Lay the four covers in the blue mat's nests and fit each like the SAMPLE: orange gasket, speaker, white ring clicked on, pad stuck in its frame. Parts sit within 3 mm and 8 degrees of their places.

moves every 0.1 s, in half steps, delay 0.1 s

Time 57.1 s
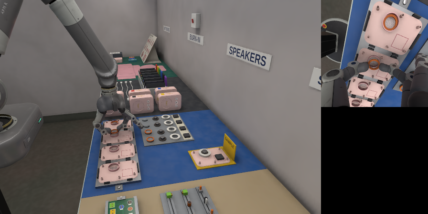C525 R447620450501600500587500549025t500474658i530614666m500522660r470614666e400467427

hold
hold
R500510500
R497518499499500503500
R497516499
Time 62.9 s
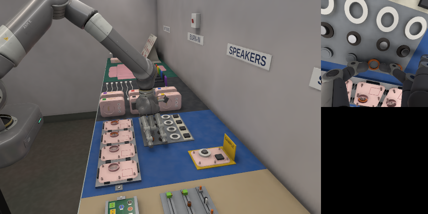C525 R483624456500600500539500408025t500473658i530621660m500521659r470621660e409490452

R484472483500484500500i500494504r500494504
R468472465500468500500i500494505r500495503
R447480442500448500500r500498502
R432488427500436500500i500497502r500499501
R428494420500430500500
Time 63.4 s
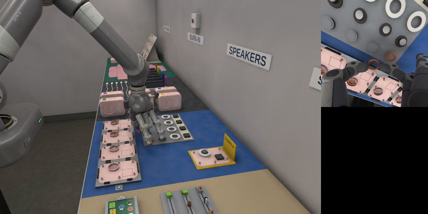C525 R474618446500600500566500425025t500473658i530615665m500521660r470615665e405480443

R426498421498428501500r500500499
R427500423499428503500r500499500
R435506433499438503500
R451512447498454501500
R469514467498470501500
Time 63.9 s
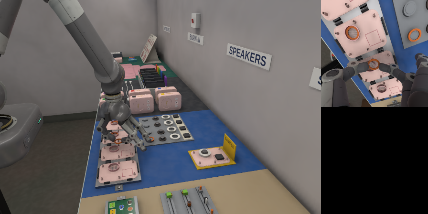C525 R454619425501600500599499483025t500473658i530613666m500521660r470613666e403465420

hold
hold
R502500499
hold
R500504500500500500500
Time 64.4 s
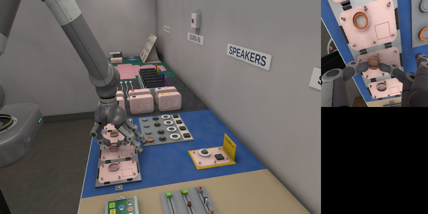C525 R452620423500600500599500488025t500473658i530613666m500521660r470613666e404464419

R499514498
R499518498499500498500
R500512500
R498506501
hold
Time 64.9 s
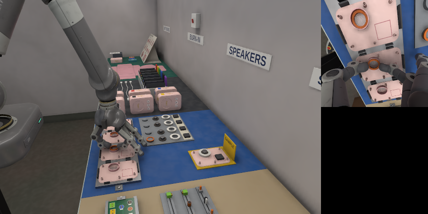C525 R452623423501600500599499489025t500473657i530613666m500521660r470613666e406466421

hold
Rt500501500m500498500
Rt500500501m500499500
Rt500498500m500502500
Rt500497500m500503500
Rt500496500m500504500
hold
Rt500496501m500504501
Rt500496501m500504501
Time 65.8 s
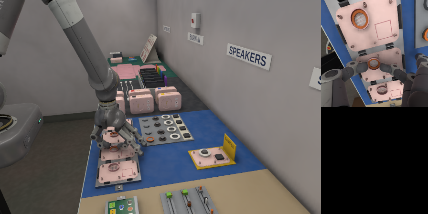C525 R452623423501600500599499489029t500471657i530613666m500524659r470613666e406466421

Rt500496501
Rm500502501
R503492501t500498501i500501500r500501500
R505476502500502500500
R522468511500506500500t500501501i500504497r500504497e480494504
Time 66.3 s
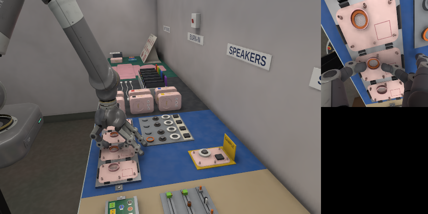C525 R452622423501600500599499488036t500468657i530614666m500527660r470613666e406466421

R551470527500514500500t500502500i500506495r500507495e493506522
R575480539500520500500t500503500i500508493r500508493e514522535
R590490545501522502500i500507494r500507494e528534544
R592498546501524502500i500505496r500504497e537544548
R594502545500524500500e541546546
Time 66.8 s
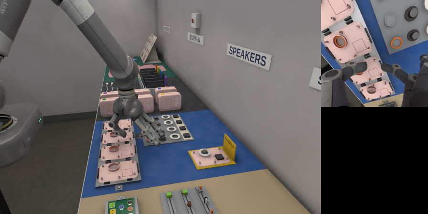C525 R473616433500600500595500470034t500470658i530623658m500527660r470619662e409472430

R581508541500522500500
R559518530502516499500i500501499r500503497
R534520518501508497500
R513510507
hold
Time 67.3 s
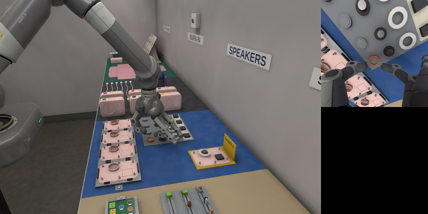C525 R487619441499600499591500458034t500470658i530625657m500527660r470625657e417481437

R499498498502500499500
R499500498
hold
R499506498
R499516498
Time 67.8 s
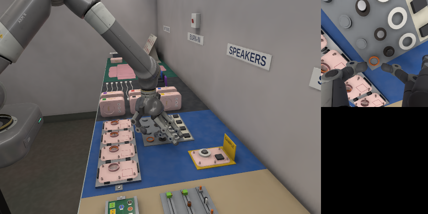C525 R487619440500600500591500458033t500470658i530625657m500527660r470625657e417481437

R499522498
R500520500
R498514501
R500510500
hold
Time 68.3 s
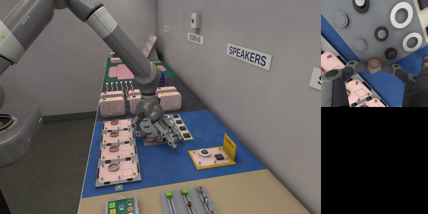C525 R487624440500600500591500458033t500470658i530625657m500527660r470625657e419483438

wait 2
Rt500504500m500496500
Rt500505500m500495500
Rm500495500
Rt500504500m500495500
Rt500498500m500499500
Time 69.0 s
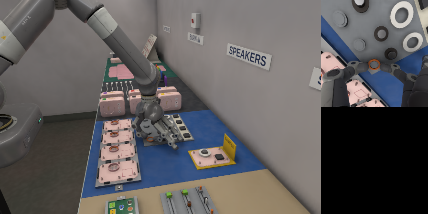C525 R487624440500600500591500458026t500474658i530625657m500523660r470625657e419483438

Rt500499499i500497503m500498499r500497503
Ri500494505r500494505
R500494500t500501499i500493506m500497499r500493506
R499486498i500493505r500494505
R493478490i500494505r500494504
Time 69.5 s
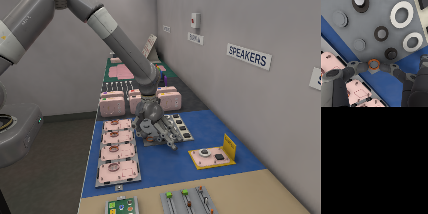C525 R487623440500600500591500458025t500473657i530619661m500522660r470619662e418482437

R483474477t500502500r500495503
R468476453i500497502r500496503
R454482431
R448490419
R446494415
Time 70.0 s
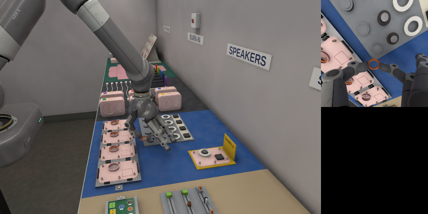C525 R480618430500600500591500458025t500473658i530613666m500522660r470614666e414475431

R444498416
R444500416
R446502415
R448504419
R456508435
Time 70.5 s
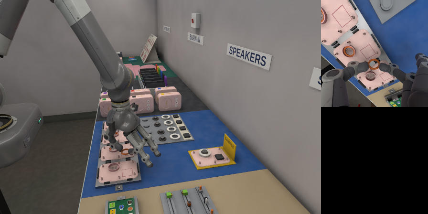C525 R463618404500600501591500458025t500473658i530613666m500522660r470613666e411465414

R468512453
R485510476
R496504493
hold
hold
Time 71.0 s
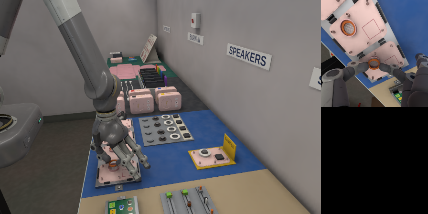C525 R457620396500600500591500458025t500473658i530613666m500522660r470613666e412464410

R501510497
R498518496
R498516496
R499510498
R500504500
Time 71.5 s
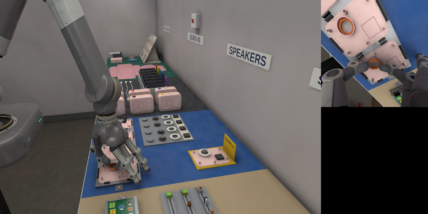C525 R457623395500600500591500458025t500473658i530613666m500522660r470613666e415465410

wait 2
Rt500501500m500499500
Rt500501500m500499500
Rt500498500m500502500
Rt500497500m500503500
Rt500496500m500504500
hold
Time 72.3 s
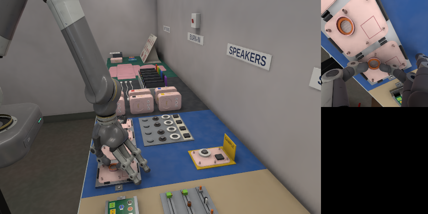C525 R457623395500600500591500458027t500472657i530613666m500523659r470613666e415466410

Rt500496501m500504501
hold
Rt500497501m500503501
Rt500497501m500501500
R500492504
R502478508t500499501i500503498r500503498e475492509
R511470528499498498500t500502500i500507495r500507495
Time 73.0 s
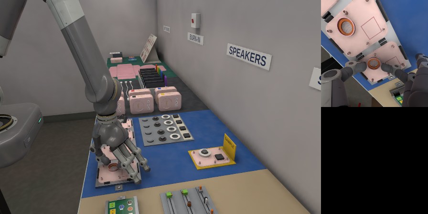C525 R457622396500600500591500458035t500468658i530613666m500527660r470613666e414465411

R521474561i500509494r500509493
R530484586499498498500i500508494m500501500r500507494
R533490596499496498500i500505496r500504496
R535494599499496498500r500504496
R535496599499496498500i500501499
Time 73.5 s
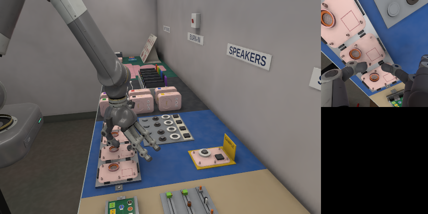C525 R464616416502600499592498460034t500470658i530624658m500527660r470620661e407466420

R536498601r500505496
R535498599500498496500
R535498599500496496500r500505496e491530555
R535498599501496497500i500502498r500502498
R536500601501496497500
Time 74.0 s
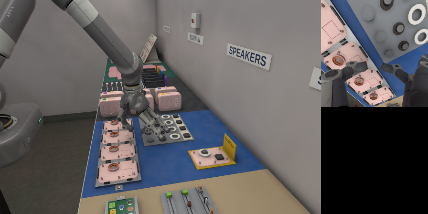C525 R474615444504600498593496463034t500470658i530623659m500528660r470625657e405473435

R535502599
R533500600500498496500r500502498
R535500599500496496500i500503497
R535502599501496497500
R536506598501498497500
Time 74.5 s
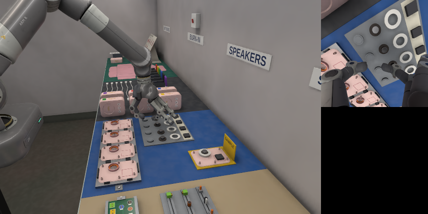C525 R484616472506600497594493466034t500470658i530623659m500528660r470623659e406485448

R530510586501498497500
R521518566501498497500
R513516538501498497500
R506508515
R501500502
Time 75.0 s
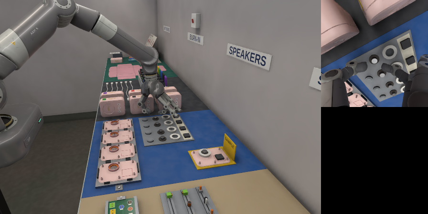C525 R491619490508600496594491468034t500470658i530622659m500528660r470623659e409498458

hold
R501500497502500499500
hold
R500498500
hold
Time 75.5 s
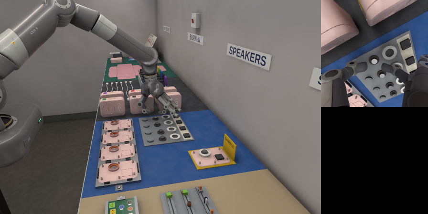C525 R491619490508600497594491467034t500470658i530622659m500528660r470623659e409497457

hold
hold
R500498500
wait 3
R502512499i500502498r500502498
R502522499t500504499i500501499m500495498r500501499
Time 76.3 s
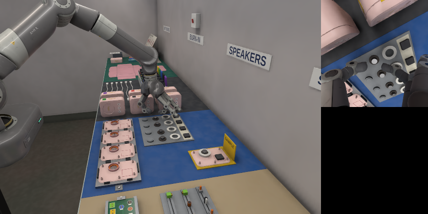C525 R491619490508600497594491467034t500470658i530622659m500528660r470623659e409497457

R502524499t500503500i500502498m500497500r500502498
R502518499t500503499i500502498m500496499r500502498
R502512499t500507497i500499500m500490496r500499501
R500508500t500499500i500503497m500499500r500503497
Rt500504499i500502498m500493498r500501499
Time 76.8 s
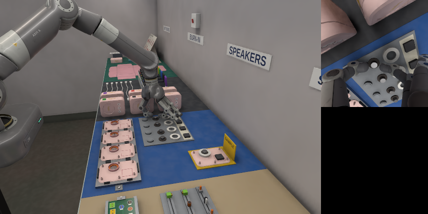C525 R491624490508600497594491468022t500475656i530619662m500520657r470621661e411500458

R499502498t500499502i500507494m500504503r500504496
Rt500502500i500505496m500497500r500502498
Rt500500501m500504502r500505496
Ri500503497
hold
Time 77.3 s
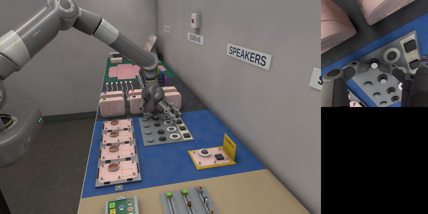C525 R491625490508600497594491467022t500475657i530623658m500521659r470623659e411500458

Rt500505500m500496501
Rm500496501
Rt500505500
Rt500504500m500495500
Rm500495500
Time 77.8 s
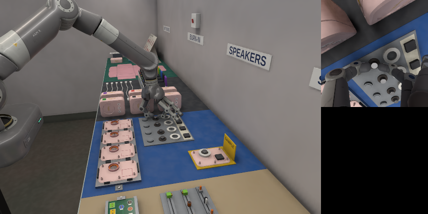C525 R491625490508600497594491467015t500480657i530625657m500519660r470625657e411500458

Rt500499501m500498500
Rt500499499i500498502m500498498r500498502
Rt500500499i500493506m500497498r500494505
R500498500t500502499m500496498r500493506
R500494500t500503499i500492506r500494505e493500504
R500484500i500493506r500493505
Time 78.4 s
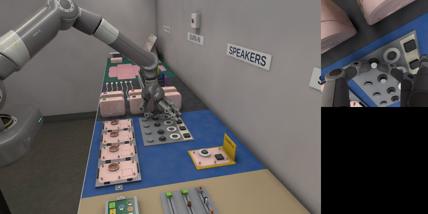C525 R491624490508600497594491467012t500480657i530620661m500516659r470620661e411500458

R497476499i500493505r500494505
R481466494i500494504r500494504
R450462488501500502500i500500499r500495503
R423468480i500505496r500499500
R405480475499500503500r500497502
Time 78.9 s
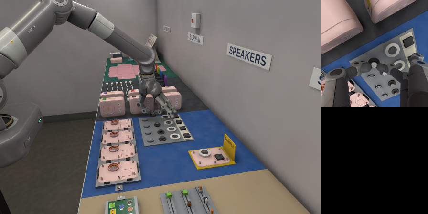C525 R486617489508600498594492467011t500481658i530607671m500515660r470611667e405494456

R397490473500500504500
R395494472500498504500
R396498471500498504500
R396502471500500504500e445466473
R408510476
